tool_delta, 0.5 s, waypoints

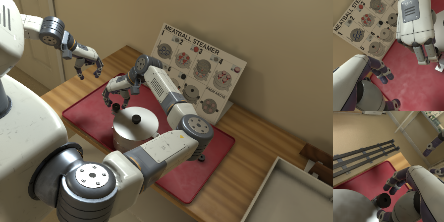R -89 811 813, 0 100 0, -98 0 19, 38, tips 15 21 124, 23 74 126, 6 73 125, -10 42 60, -22 40 55. L -202 747 892, 0 100 0, -89 0 -46, 38, tips 15 -21 125, 24 -73 126, 6 -73 125, -10 -40 66, -21 -39 59. Base. Camera 952, 9 71 70, 99 -12 0

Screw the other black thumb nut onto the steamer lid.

R514408476500500501499t500499500i500500500m501499500r500498506l501499504 L501499499500500456501t500500500i500500500m500499500r500500499l500500500 B500500500
